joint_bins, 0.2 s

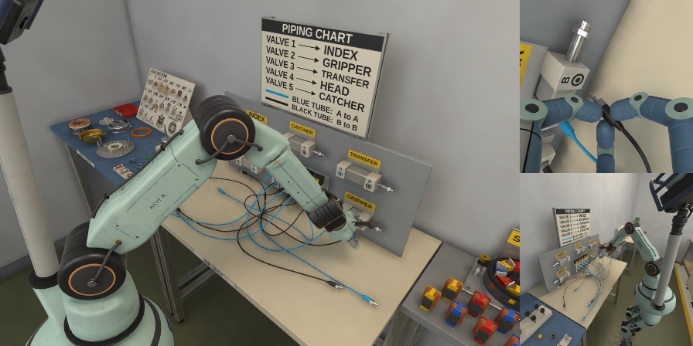R joints 27 37 100 -80 -18 -116, 609 -249 87, 66 -4 -75, -75 5 -66, 10, tips 0 -13 132, 13 5 132, -11 6 132. Torso joints 288. Base. Camera -125 -561 799, 61 58 -55, 69 -72 0

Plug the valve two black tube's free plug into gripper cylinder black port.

128 134 119 120 123 129 0 128 128 128 128 128 128 128 128 128 128 128 128 128
